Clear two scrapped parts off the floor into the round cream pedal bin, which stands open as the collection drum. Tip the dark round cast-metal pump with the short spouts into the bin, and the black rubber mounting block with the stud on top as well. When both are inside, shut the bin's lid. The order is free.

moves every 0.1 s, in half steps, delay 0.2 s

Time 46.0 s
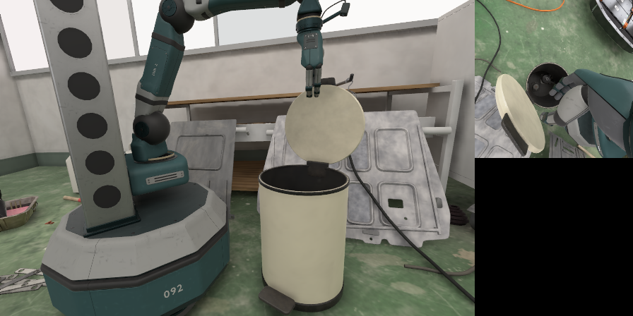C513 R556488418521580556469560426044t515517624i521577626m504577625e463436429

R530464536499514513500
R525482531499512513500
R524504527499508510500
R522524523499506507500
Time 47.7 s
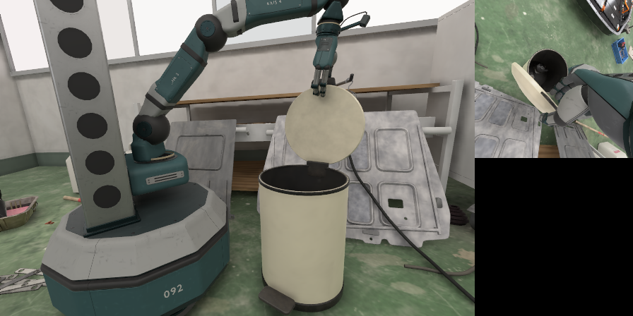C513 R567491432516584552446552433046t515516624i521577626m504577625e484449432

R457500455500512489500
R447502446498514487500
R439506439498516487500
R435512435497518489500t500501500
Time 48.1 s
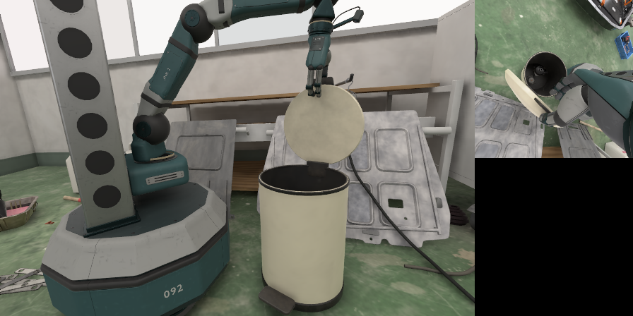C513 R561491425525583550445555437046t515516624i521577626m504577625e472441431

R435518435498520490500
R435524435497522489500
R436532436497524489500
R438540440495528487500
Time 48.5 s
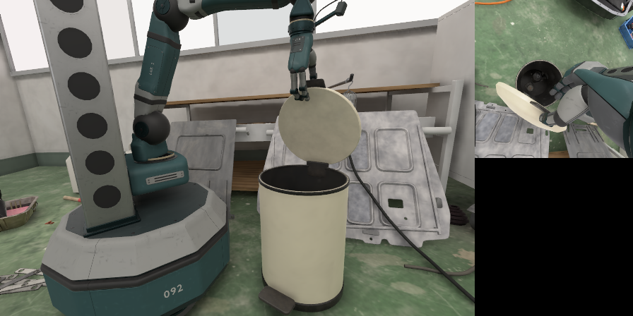C513 R550493413537581545443558442046t515516624i521577626m504577625e456433429

R441548443495532485500
R447552448494534483500
R453554454495534482500
R459556462495534482500
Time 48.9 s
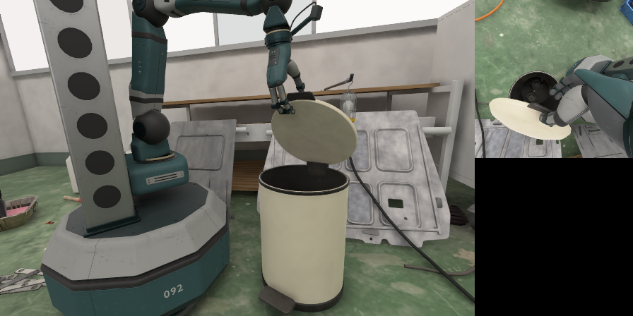C513 R537500399552578534439562451046t515516624i521577626m504577625e442430431

R463558466495534482500
R468558470496532480500
R469560474496532480500
R474562478498534479500
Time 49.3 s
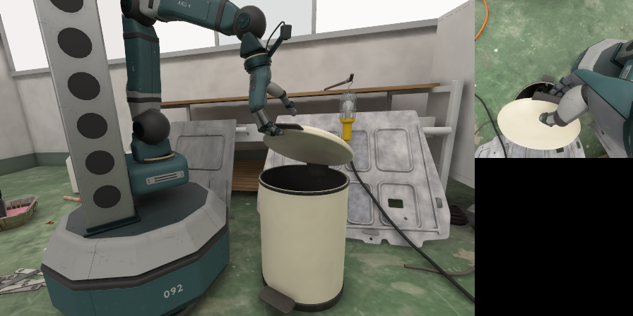C513 R529511390568571516437569464046t515516624i521577626m504577625e433429434

R477564481499534480500
R479564484499532480500
R481566485502532480500m501500500
R484560488504528484500
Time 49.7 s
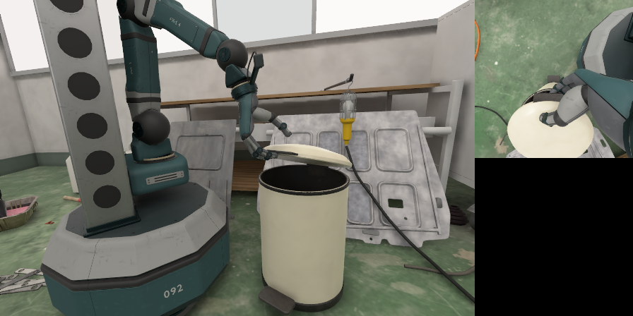C513 R523526384581559494442579479046t515516624i521577626m504578625e431429435

R490552491504522487500
R493542493504518490500
R494532495504514493500m499500500
R496522496501510496500i500499499
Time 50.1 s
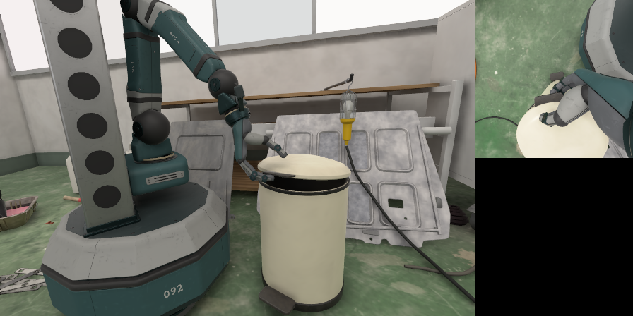C513 R520537382585549480448585491046t515516624i521578626m505578625e435429433

R497516497503506497500
R499514499501504499500i500498499
R499510499501504499500
R499508499
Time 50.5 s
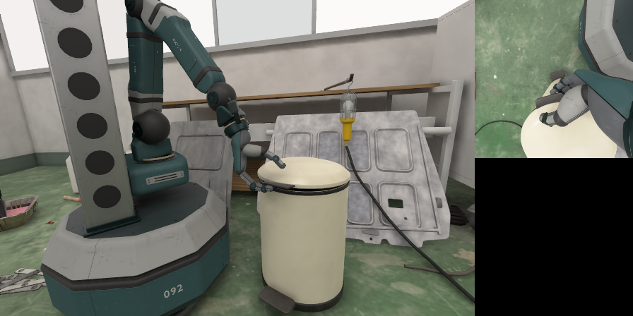C513 R520543381585545473452588497046t515516624i521578625m504577625e439430430

R500506500501502499500
R500506500i501499501
R499506501501502499500
R497506500
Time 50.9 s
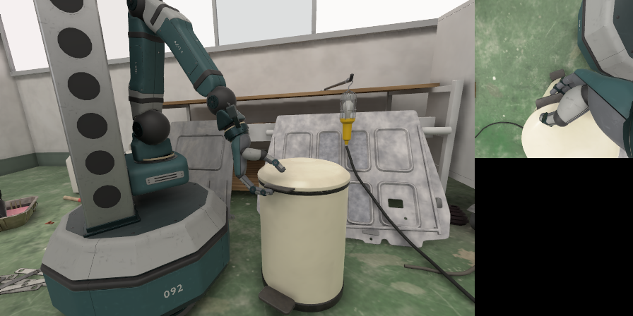C513 R519545380585545471453588499046t515516624i521577625m504577625e441430429

R499506499501502499500
R501506499i499501500
R500506500501502499500
hold
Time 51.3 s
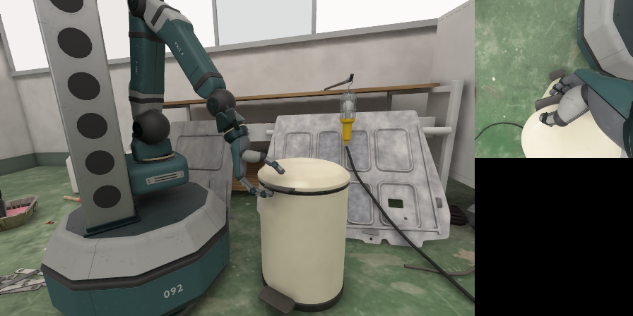C513 R519547380584544470454589500046t515516624i522576626m504577625e442430429

hold
hold
R497500486501504501500t500490500i500510500m500510500
R494498471501508501500
R492494455502512504500
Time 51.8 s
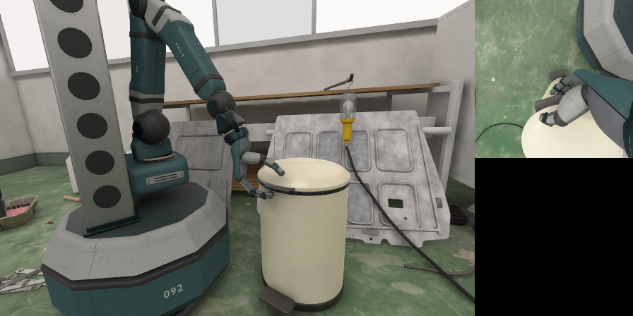C513 R519547380584544469454589501046t515516624i521577626m504577625e442430428

R489486447503514506500
R489458452506512508500
R491430465508508512500
R495414473508506512500
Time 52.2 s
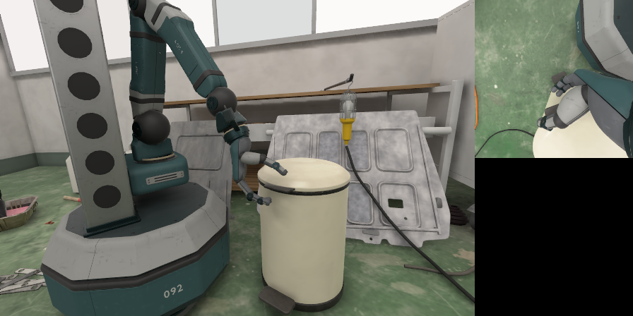C513 R518547374581546465452588505065t515507625i521587626m504587625e443431426

R496412480509504511500
R498418485507504510500
R498430487507502510500
R500446492506502508500
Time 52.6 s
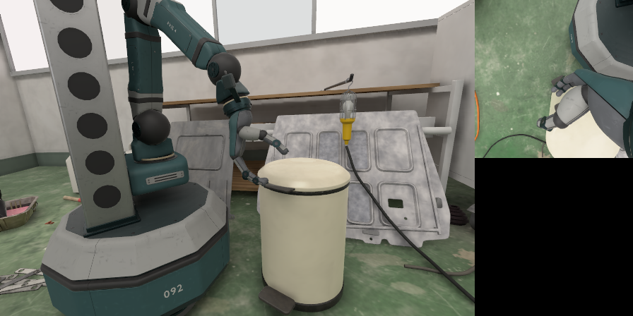C513 R516530366575555463445583514066t515507624i521587626m504587625e436429431

R501460493504502504500
R500478494
R500492497
R500500500500500500500
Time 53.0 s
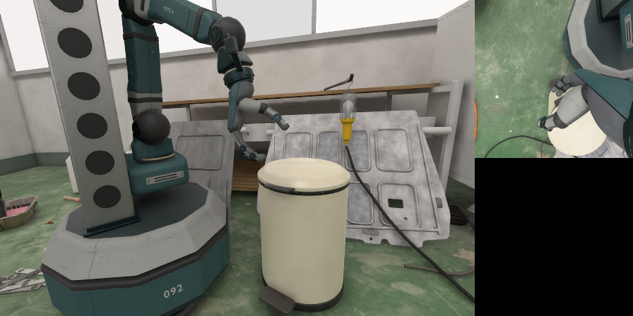C513 R516519365571561465441579518066t515507624i521587626m504587625e434429432

hold
R500500500
hold
hold
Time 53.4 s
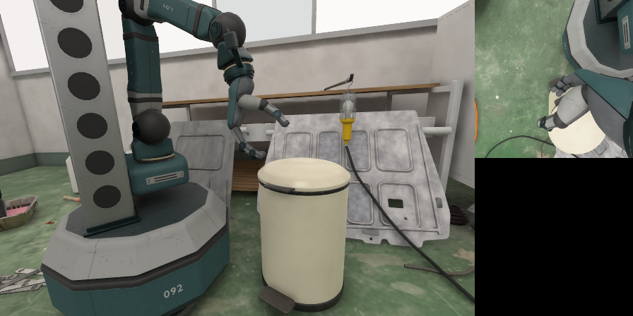C513 R516517364571561465441579519066t515507624i521587626m504587625e434429433

hold
hold
hold
hold
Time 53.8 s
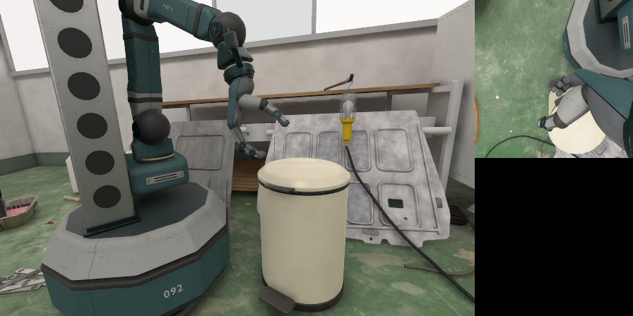C513 R516517364571561465441579519066t515507624i521587626m504587625e433429433

hold
hold
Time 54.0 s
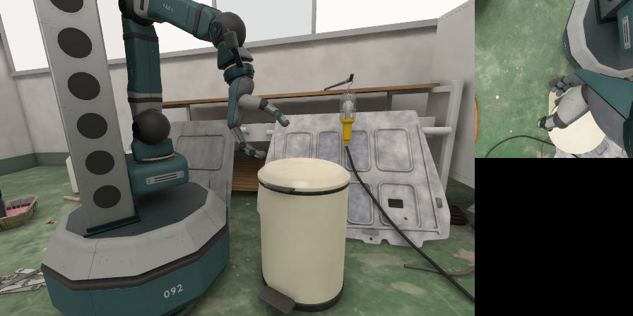C513 R516517364571561465441579519066t515507624i521587626m504587625e433429433

hold
hold
hold
hold
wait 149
done
